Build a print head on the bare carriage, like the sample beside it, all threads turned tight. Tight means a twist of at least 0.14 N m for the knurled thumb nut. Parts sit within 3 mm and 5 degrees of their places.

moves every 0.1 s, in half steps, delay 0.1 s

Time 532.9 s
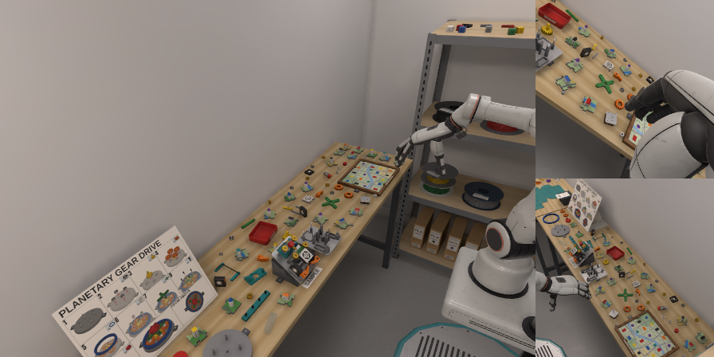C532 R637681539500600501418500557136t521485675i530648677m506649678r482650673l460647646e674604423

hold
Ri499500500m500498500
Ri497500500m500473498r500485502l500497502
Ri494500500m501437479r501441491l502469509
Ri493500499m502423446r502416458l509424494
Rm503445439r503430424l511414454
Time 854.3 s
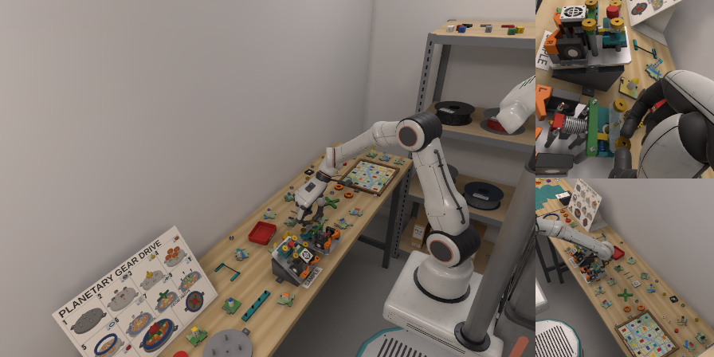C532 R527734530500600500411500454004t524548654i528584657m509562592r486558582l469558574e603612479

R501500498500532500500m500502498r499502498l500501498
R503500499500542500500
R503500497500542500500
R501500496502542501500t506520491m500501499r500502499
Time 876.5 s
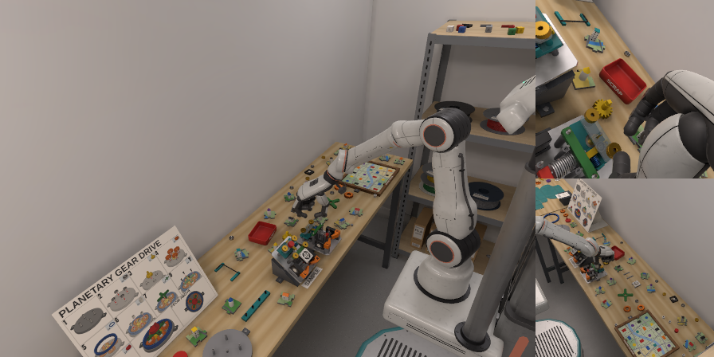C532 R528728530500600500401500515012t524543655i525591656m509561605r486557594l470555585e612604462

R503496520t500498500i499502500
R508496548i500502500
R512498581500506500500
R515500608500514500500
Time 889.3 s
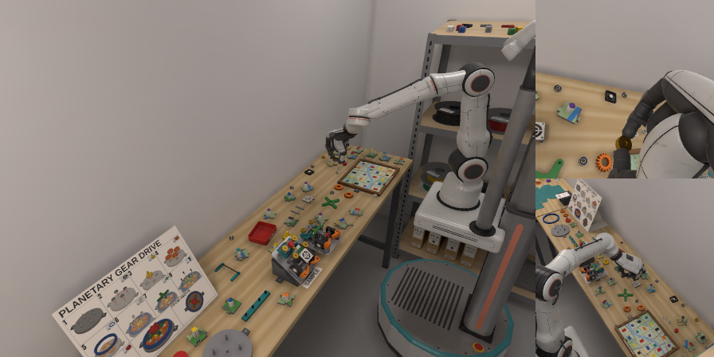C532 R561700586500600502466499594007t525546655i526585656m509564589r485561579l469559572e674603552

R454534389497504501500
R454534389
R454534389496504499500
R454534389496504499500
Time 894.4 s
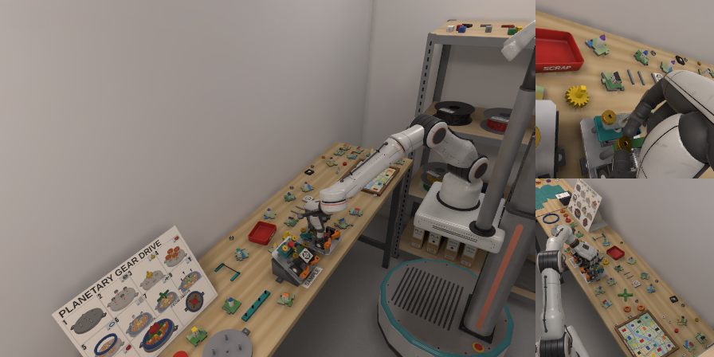C532 R529732510500600500478500598009t525545654i525587656m509564589r485561579l469559572e629634522

R493500480t501500500
R510498491t500501500i500497499
R527498502
R533498504i501494498
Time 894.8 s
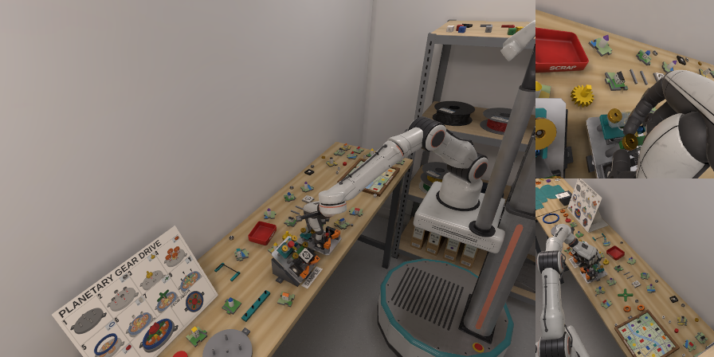C532 R529733509500600500478500598011t525545654i524591658m509564589r485561579l469559572e630634521

R526498512i501493498r501500500l499500500
R508498531i501493498
R489496534i500495498
R480498518i500502500m500499505r500499502l500500502
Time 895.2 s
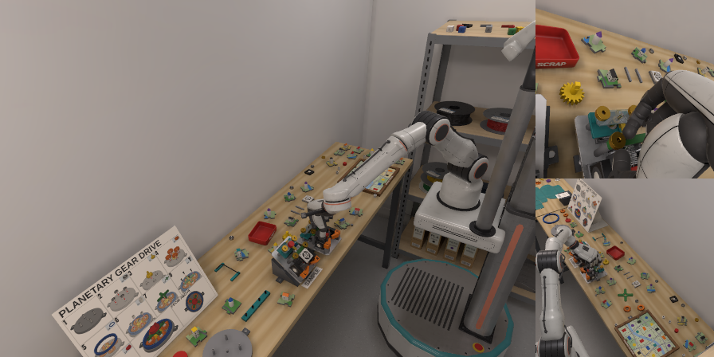C532 R531732513500600500478500597010t523542655i526584655m509564589r486561579l467559572e631631524

R474498501i499504501
R471498498t504505498r499499502l501500502
R479500488500500500500t505508498r499499502l501499501
R496500471t505509497l501499501
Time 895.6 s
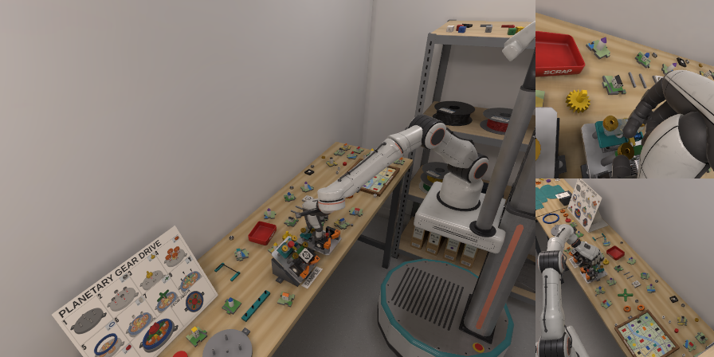C532 R526733511500600500477500597012t524542655i525588656m509563594r486559582l468559574e628636522

R512498468t503508498l501499501
R523496485t500501500m500499503r500499503l501500502
R531498503t498498501m500499504l501500502
R535498504l501500502
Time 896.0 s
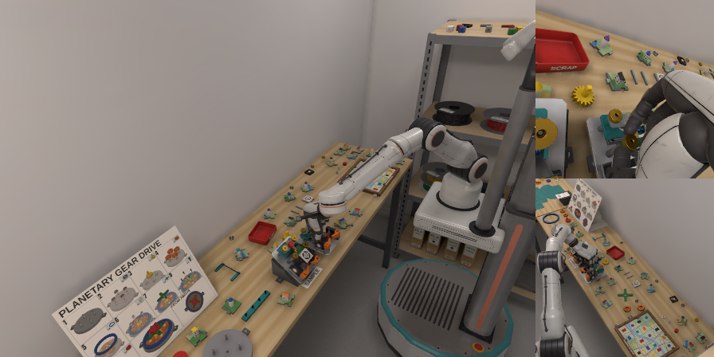C532 R530733509500600500477500597008t526547654i524591657m509562597r486558585l469558576e630634521

R525498514i501496499r500500502l500499502
R507498533i501495498r500500502
R489498534l501499501
R481498516i499500500m500500503r500500503l501500502
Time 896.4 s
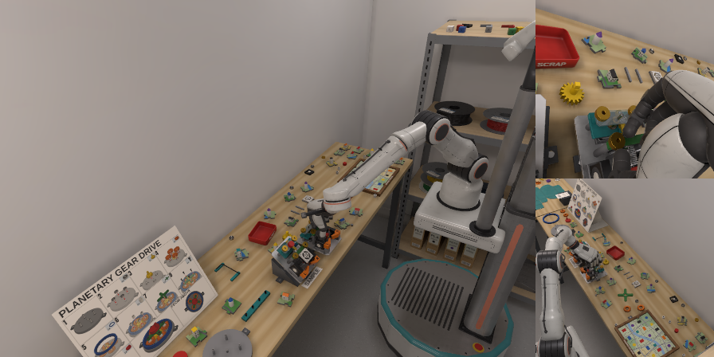C532 R531732513500600500477500597011t523542655i525587656m509562598r486558587l469557578e631631524

R474498501i500501501l501500502
R471500498t504505499
R477498487t505507498l501499501
R494498470t505509497
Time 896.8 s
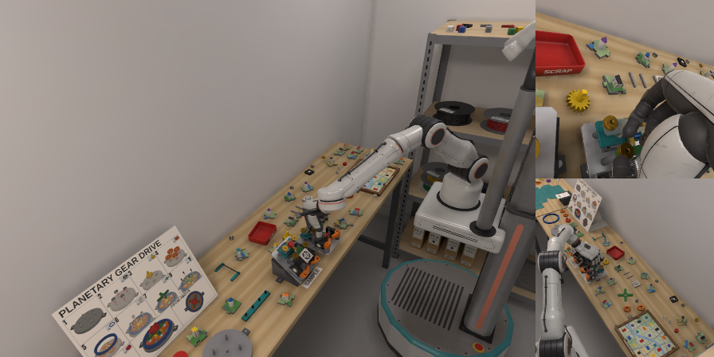C532 R526732511500600500477500597012t524541656i525588657m509562601r486558589l469557580e628635522

R512498468t503508498
R525498486t500501500m500500502r500499502l500499502
R531498503t499498500
R535500504t498497501
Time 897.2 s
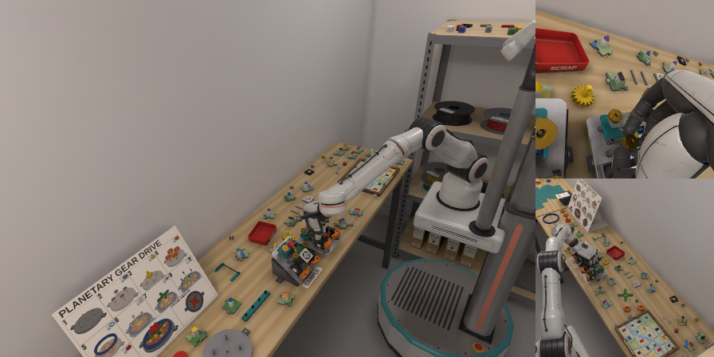C532 R529732509500600500477500597008t526547654i525591658m509561602r486557591l469555582e630634521

R525498514i500496498
R507498533i500495498
R489498534
R481498516i499500500m499500502r500500501l501500501
